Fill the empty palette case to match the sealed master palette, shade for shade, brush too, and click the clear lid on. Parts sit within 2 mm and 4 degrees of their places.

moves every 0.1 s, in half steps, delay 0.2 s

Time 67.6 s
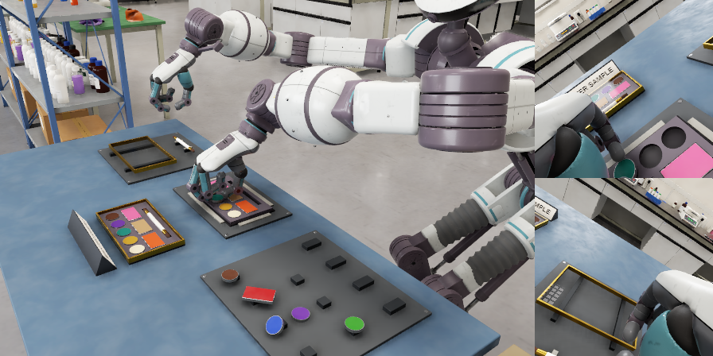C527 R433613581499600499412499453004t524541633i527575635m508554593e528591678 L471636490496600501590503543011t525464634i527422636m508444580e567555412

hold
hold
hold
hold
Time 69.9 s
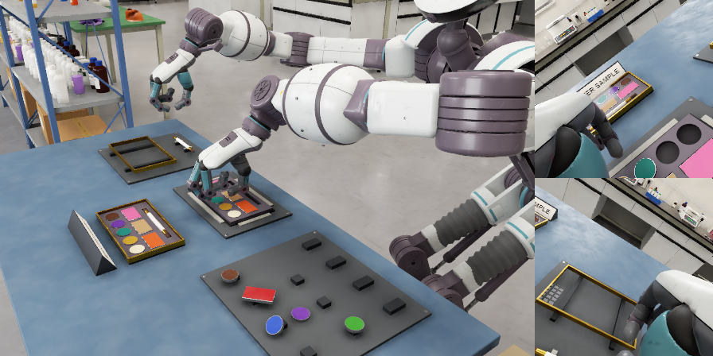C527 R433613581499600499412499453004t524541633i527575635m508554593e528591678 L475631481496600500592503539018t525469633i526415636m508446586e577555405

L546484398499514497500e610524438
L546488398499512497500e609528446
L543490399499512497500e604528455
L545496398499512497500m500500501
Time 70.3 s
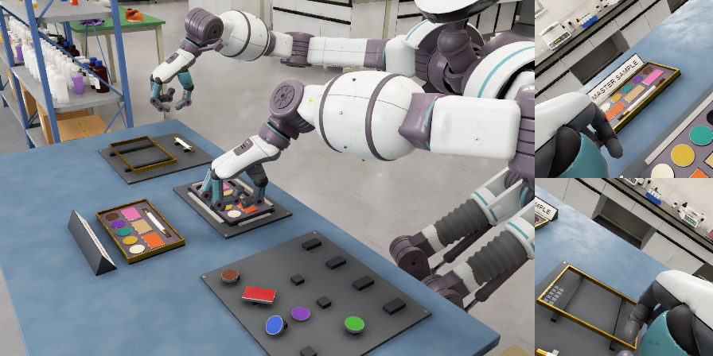C527 R433613581499600499412498453004t524541633i527575635m508554593e528591678 L486627458497600500596503529016t525467633i526415635m508446592e599559393

L546494398500512500500
L545496398500512500500
L546500398501512498500
L546504398499512497500
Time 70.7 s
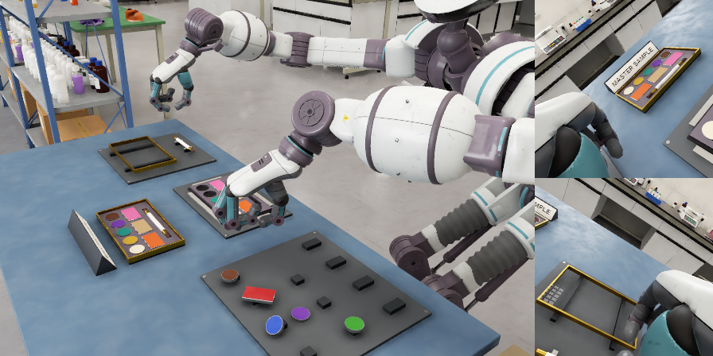C527 R433613581499600499412498453004t524541633i527575635m508554593e528591678 L494626440497600500598503521016t525467633i526415635m508446593e621566386

L544506397499512497500
L546510398501512498500
L545512399501512498500
L541516407498512499500
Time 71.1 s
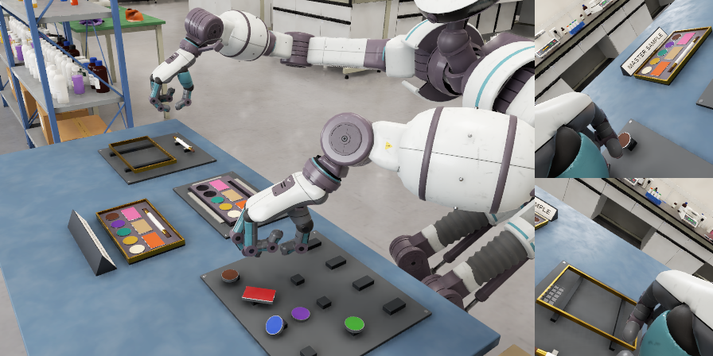C527 R433613581499600499412499453004t524541633i527575635m508554593e528591678 L503628419498600500599502513016t525467633i526415635m508446593e639573383

L535518419498512499500
L528518438498510499500
L519514456500508500500
L510508476
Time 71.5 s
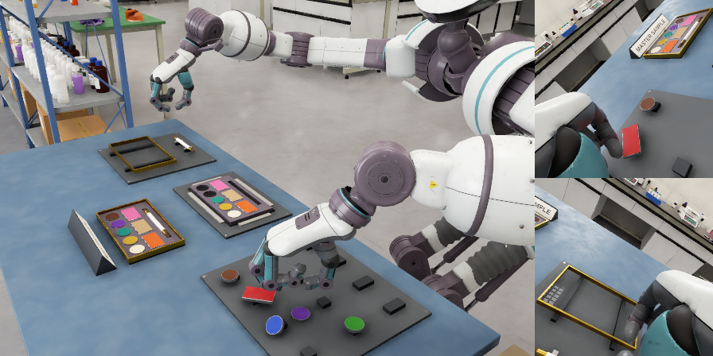C527 R433613581499600499412499453004t524541633i527575635m508554593e528591678 L511631401498600500600502504016t525467633i526415635m508446593e651580383

L503504490501502498500
hold
hold
L500512500
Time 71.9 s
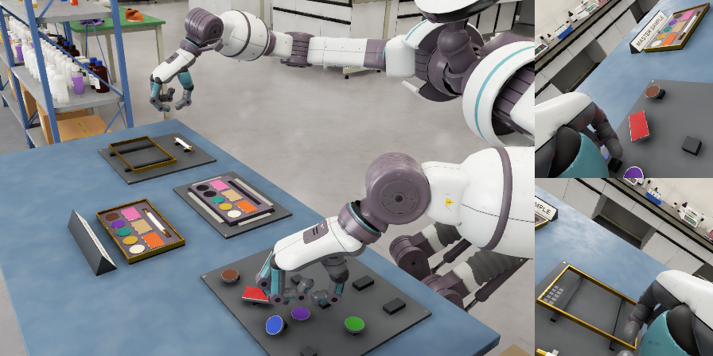C527 R433613581499600499412499453004t524541633i527575635m508554593e528591678 L512632399498600500600502502016t525467633i526415635m508446593e652581383

L501524498
L501530498
L501526498
L500518500
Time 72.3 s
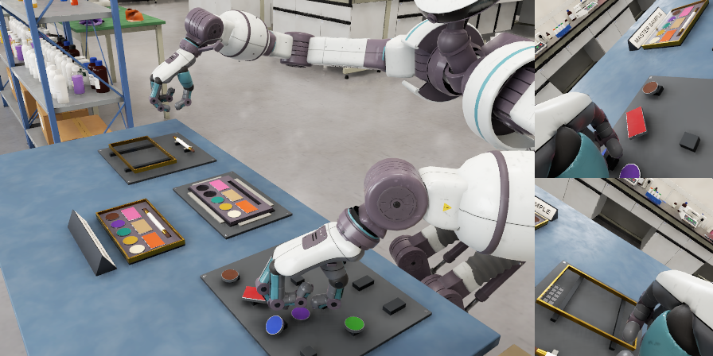C527 R433613581499600499412499453004t524541633i527575635m508554593e528591678 L512636398499600500600501502016t525467633i526415635m508446593e652581383

L502512501
hold
L500502500
hold
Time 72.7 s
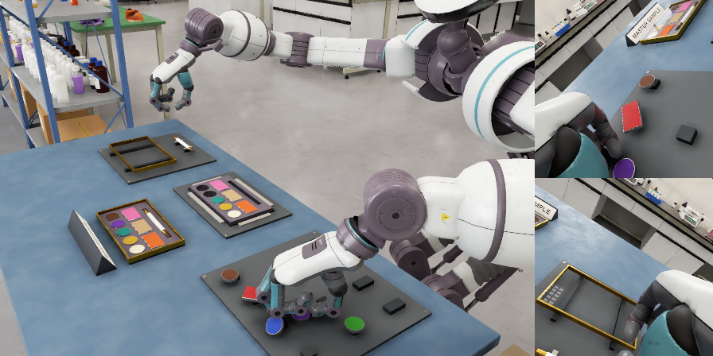C527 R433613581499600499412499453004t524541633i527575635m508554593e528591678 L512639398499600500600501502016t525467633i526415635m508446593e652582383

hold
L499498502t500499500i500502500
Lt499495500i500505500
Li500505500
Lt500497500i501505500
Li501505500
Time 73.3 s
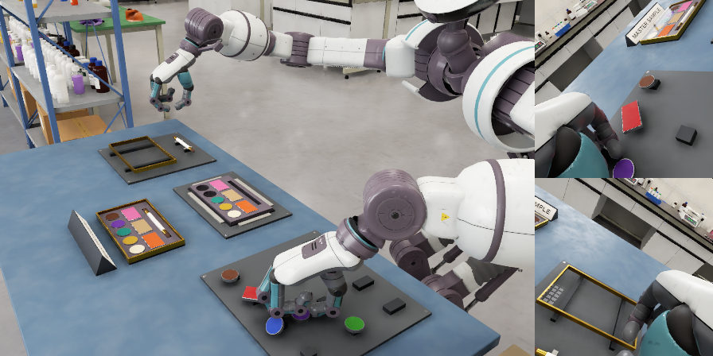C527 R433613581499600499412499453004t524541633i527575635m508554593e528591678 L512638399498600500600502502011t524464633i526420636m508446593e652581383

Lt501501499i501503499m500500499
Lt501495497i501507496m500500497
Lt501488495i502511494m500501496
L500498500t501487494i502511494m500500496
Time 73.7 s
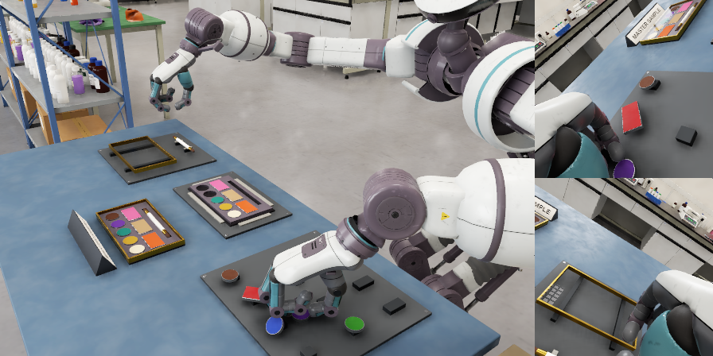C527 R433613581499600499412499453004t524541633i527575635m508554593e528591678 L512638399498600500600502502011t524465633i527422636m508446592e652581383

L500492500t501485494i502513494m500500496
L500486500i502514494m500500496
L500476500m500500496
L498470504m500500496
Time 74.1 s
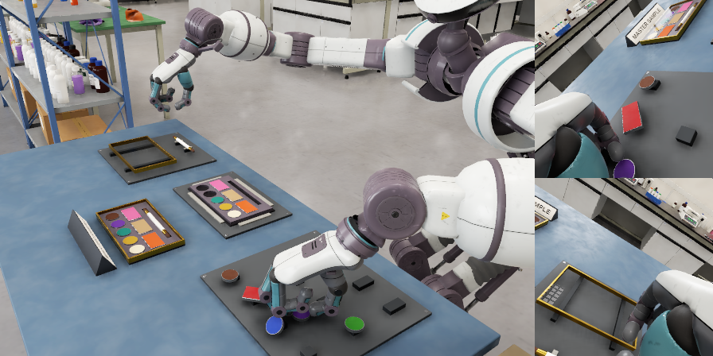C527 R433613581499600499412499453004t524541633i527575635m508554593e528591678 L512637399498600500600502502010t525465633i526422635m508446587e652581383

L487470527
L476478553m500500496
L464482578498500499500
L457484593e439470497
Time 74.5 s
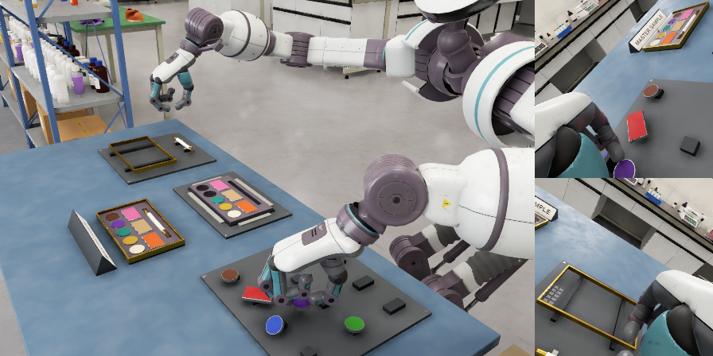C527 R433612581499600499412499453004t524541633i527575635m508554593e528591678 L510631404498600500600502502010t525465634i526422636m508446582e649579383

L454486600m500498498e429472499
L454492598
L454492598
L454494598
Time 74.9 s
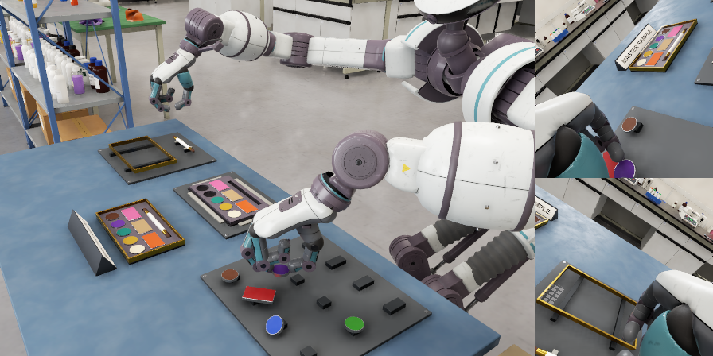C527 R433612581499600499412499453004t524541633i527575635m508554593e528591678 L501629423499600500600501502011t525465634i526422636m508444579e635573383

L454496600501500503500
L454498600
L454500598e413472522
L454502598e409478527
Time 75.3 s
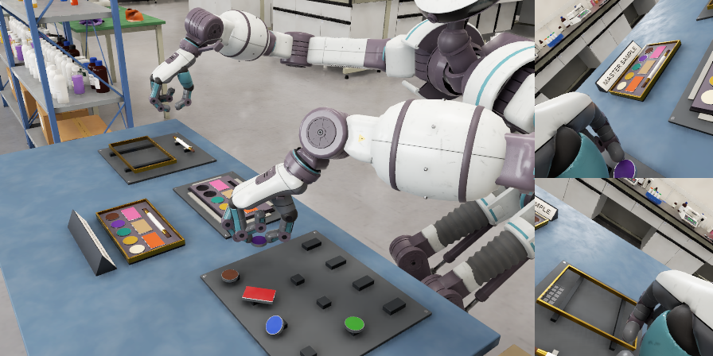C527 R433613581499600499412499453004t524541633i527575635m508554593e528591678 L491628443498600500600502502011t525465634i526422636m508444579e618565386

L454504598
L454506598
L454506598
L456510599e406482547
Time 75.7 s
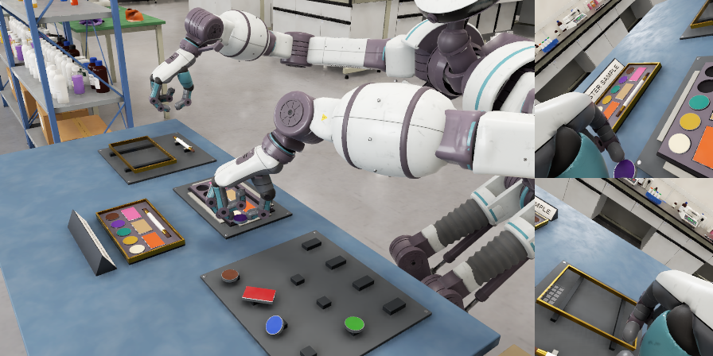C527 R433613581499600499412499453004t524541633i527575635m508554593e528591678 L482628463499600500600501502011t525465634i526422636m508444579e599559393

L456512599e407492550
L455516596
L459516589
L463518580
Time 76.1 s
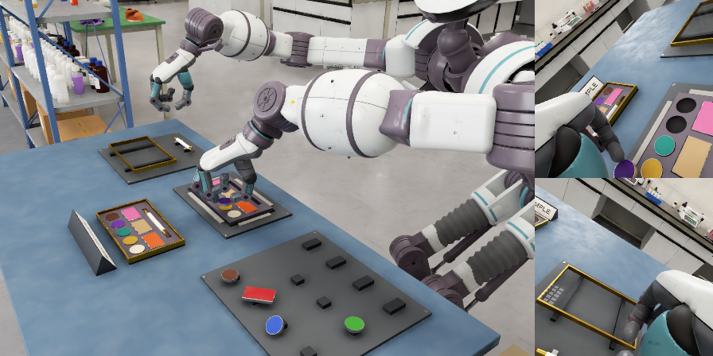C527 R433613581499600499412499453004t524541633i527575635m508554593e528591678 L474630481499600500600501502011t525465634i526422636m508444579e580556403

L472516562
L481516544e463508526
L489508522
hold
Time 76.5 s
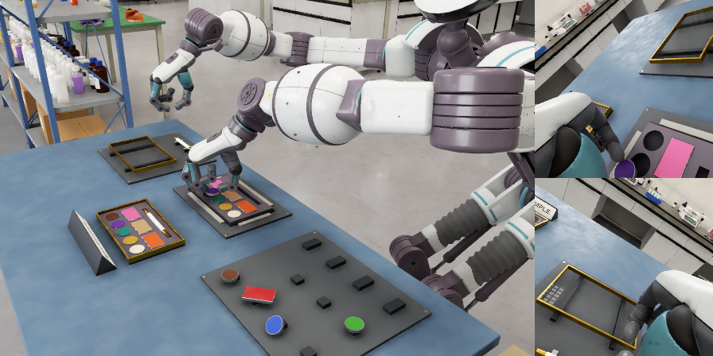C527 R433613582499600499412499453004t524541633i527575635m508554593e528591678 L466634497499600500600501502011t525465634i526422636m508444579e568555412

hold
hold
L500504500
L498506499
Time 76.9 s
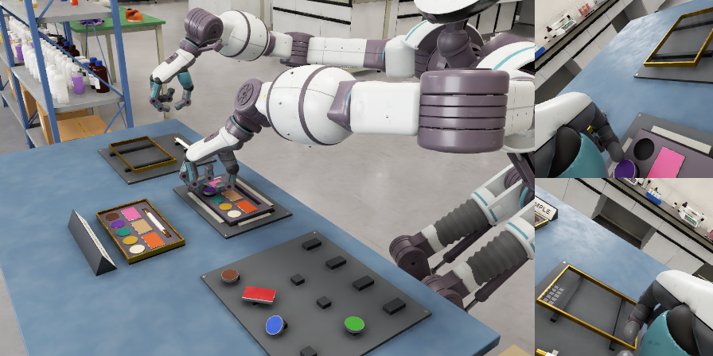C527 R433613581499600499412499453004t524541633i527575635m508554593e528591678 L466635498498600500600502502011t525465634i526422636m508444579e567555412

L498508499
L500508500
hold
hold
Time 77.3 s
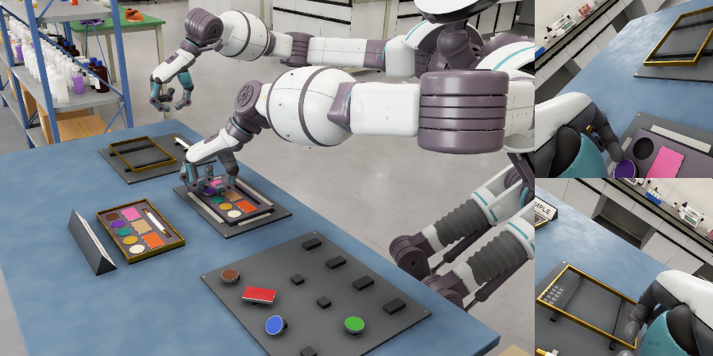C527 R433613581499600499412499453004t524541633i527575635m508554593e528591678 L466636497498600500600502502011t525465634i526422636m508444579e567556412

hold
L500498500
hold
L500496500
hold
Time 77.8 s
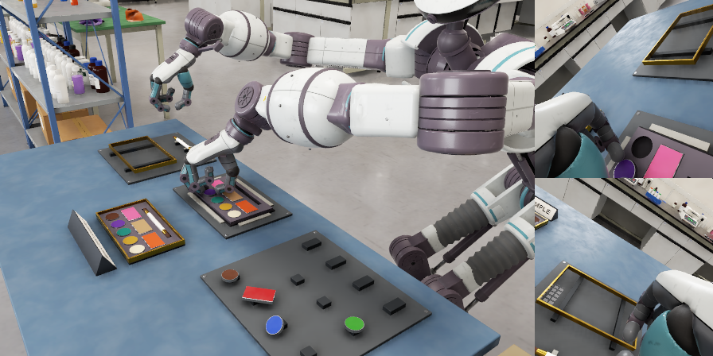C527 R433613581499600499412499453004t524541633i527575635m508554593e528591678 L466636498498600500600502502011t525465634i526422636m508444579e567556412

hold
hold
L500504500
L500506500
hold
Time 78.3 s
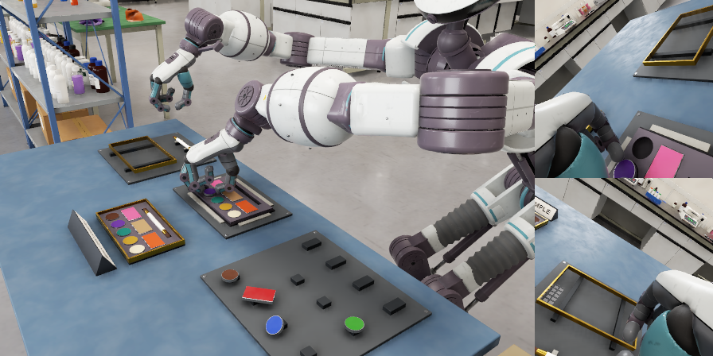C527 R433613581499600499412499453004t524541633i527575635m508554593e528591678 L466636498498600500600502502011t525465634i526422636m508444579e567556412

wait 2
Lt500492497i502507497
Lt500499500i500501500
Lt500501500i500499500
hold
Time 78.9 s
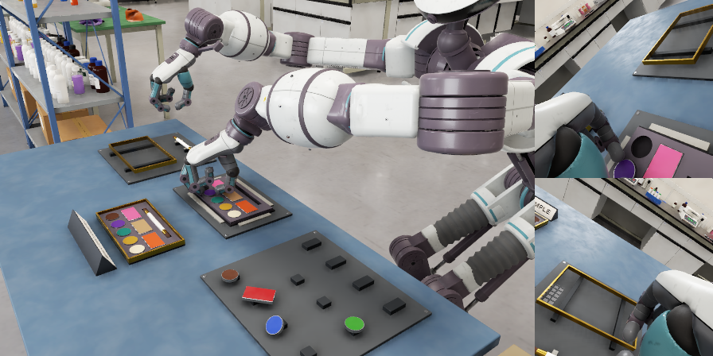C527 R433613581499600499412499453004t524541633i527575635m508554593e528591678 L466637498498600500600502502011t525465634i527422636m508444579e567556412

Lt500502500i499498500
Lt500504500i499495500m500501505
Lt500502500m500500507
Lt500500499i500497499m500500507
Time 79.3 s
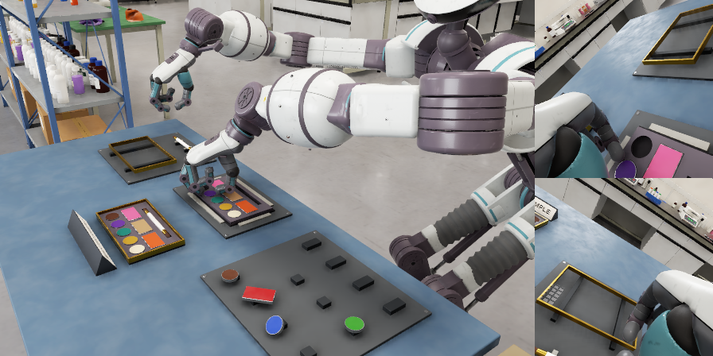C527 R433613581499600499412499453004t524541633i527575635m508554593e528591678 L466637498498600500600502502015t525467634i526419636m508445580e567556412

Lm500500507
Lt500499500m500501506
Lm500501505
Lm500500503
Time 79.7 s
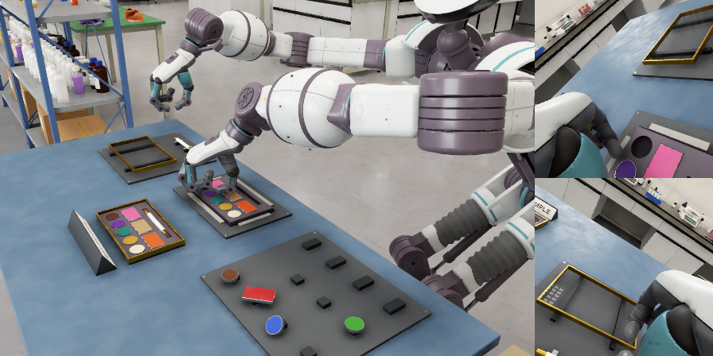C527 R433613581499600499412499453004t524541633i527575635m508554593e528591678 L466637498498600500600502502016t524467633i526416635m508445588e567556412

Lm500500502
L500494500t500501500
L500482500
L503474488500498500500
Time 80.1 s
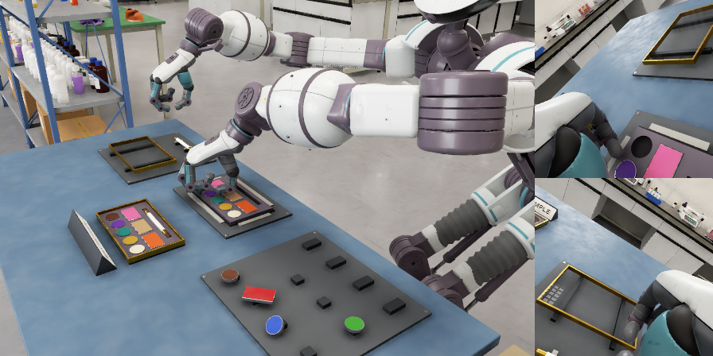C527 R433613581499600499412499453004t524541633i527575635m508554593e528591678 L466636498498600500600502502015t524467633i526416635m508446593e567556412

L509472464500494500500
L515474434500492500500e546500465
L520476405500490500500e562504455
L524480392500490500500e574506449
